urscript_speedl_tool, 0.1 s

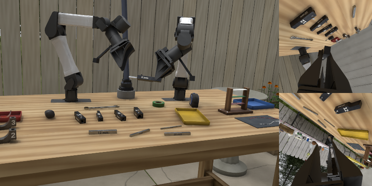R -74 152 1209, 51 64 -58, 29 51 81, 32. L 87 184 1139, -77 62 -14, -26 -51 -82, 12. Camera 360, 1 21 98, 100 -5 0

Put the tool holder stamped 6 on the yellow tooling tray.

speedl(in_tool([0.080, -0.009, -0.070, -0.01, 0.05, -0.01]), a=5) # right
rq_move(149) # right
speedl(in_tool([0.040, -0.074, -0.051, -0.11, 0.26, -0.46]), a=5) # left
rq_move(249) # left
